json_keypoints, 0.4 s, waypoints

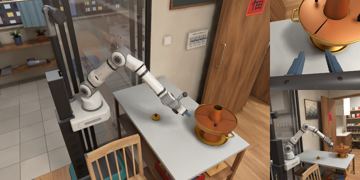R 579 -468 202, 70 -8 -71, -10 -99 2, 46. Base. Camera -158 -1188 1059, 37 74 -56, 89 -46 -2
{"arm": {"points": [495.4, -458.1, 287.4, 582.7, -435.5, 201.6, 575.9, -500.9, 202.7]}, "base": [0.0, 0.0, 0.000]}

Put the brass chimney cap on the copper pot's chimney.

{"arm": {"points": [421.1, -353.5, 245.1, 501.3, -312.6, 159.2, 508.2, -378.0, 159.7]}, "base": [-0.2, 0.0, 0.000]}
